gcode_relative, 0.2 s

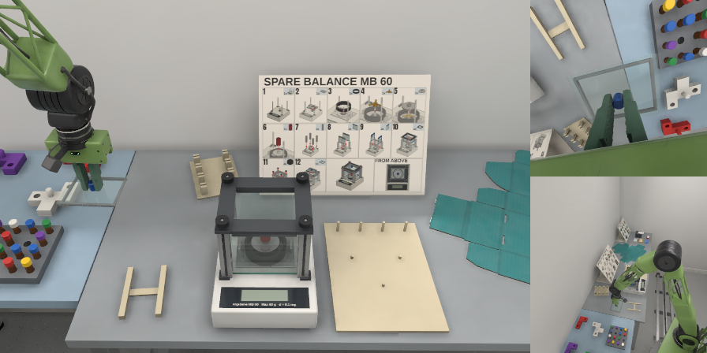R 614 162 158, 0 0 -100, -38 93 0, 16. Base. Camera 98 -506 814, 69 35 -64, 44 -90 -1

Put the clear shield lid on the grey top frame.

G91 G1 X6.9 Y-32.3 Z32.5 A0.1 B-0.1 C0.4 S8.6
